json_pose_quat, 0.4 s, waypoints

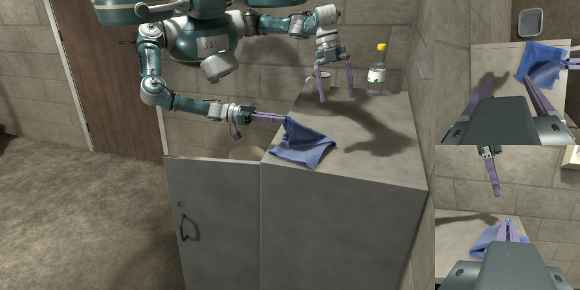R 457 95 1007, 71 71 0, 71 -71 0, 4. L 531 231 1080, 38 0 -93, -60 -77 -24, 69. Camera 1237 -397 1435, -82 29 -49, 36 93 -7
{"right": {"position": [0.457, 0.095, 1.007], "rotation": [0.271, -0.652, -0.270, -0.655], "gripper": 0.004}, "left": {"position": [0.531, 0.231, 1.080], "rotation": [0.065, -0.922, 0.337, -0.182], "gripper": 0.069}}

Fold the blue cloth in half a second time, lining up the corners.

{"right": {"position": [0.453, 0.101, 1.015], "gripper": 0.000}}
